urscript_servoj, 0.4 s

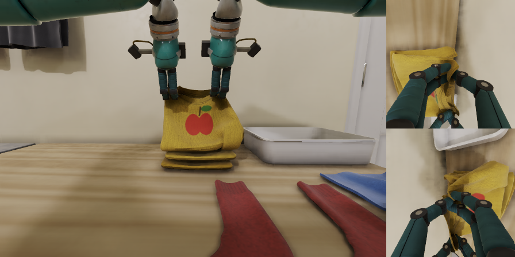R joints 115 49 -62 98 58 -90 -109, 650 -65 970, 63 0 -78, -78 0 -63, 0, tips 0 -4 143, 12 9 146, -12 -1 142. L joints 113 47 -59 97 -124 92 70, 652 60 966, 63 1 -78, 78 0 63, 0, tips 0 7 143, 12 -7 145, -12 -6 144. Torso joints 359. Base. Head 0 9. Camera 185 0 940, 99 0 -15, 0 -100 0
servoj([2.0043, 0.8577, -1.0795, 1.7024, 1.0118, -1.5759, -1.9034]) # right
rq_move(255) # right
set_thumb([0.000, -0.004, 0.143]) # right
set_index([0.012, 0.009, 0.146]) # right
set_middle([-0.012, -0.001, 0.142]) # right
servoj([1.9690, 0.8208, -1.0309, 1.6850, -2.1667, 1.6101, 1.2179]) # left
rq_move(255) # left
set_thumb([0.000, 0.007, 0.143]) # left
set_index([0.012, -0.007, 0.145]) # left
set_middle([-0.012, -0.006, 0.144]) # left
set_torso([0.359])
set_base([0.000, 0.000, 0.0000])
set_head([0.0000, 0.1495])

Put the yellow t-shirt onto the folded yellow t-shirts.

servoj([1.9692, 0.8220, -1.0654, 1.6068, 0.9919, -1.5351, -1.9641]) # right
set_thumb([0.000, 0.010, 0.135]) # right
set_index([0.012, -0.008, 0.138]) # right
set_middle([-0.012, -0.006, 0.140]) # right
servoj([1.9558, 0.7898, -1.0452, 1.5853, -2.1735, 1.5576, 1.1652]) # left
set_thumb([0.000, -0.008, 0.135]) # left
set_index([0.012, 0.005, 0.139]) # left
set_middle([-0.012, 0.003, 0.139]) # left
set_base([0.000, 0.000, -0.0001])
set_head([0.0001, 0.1519])
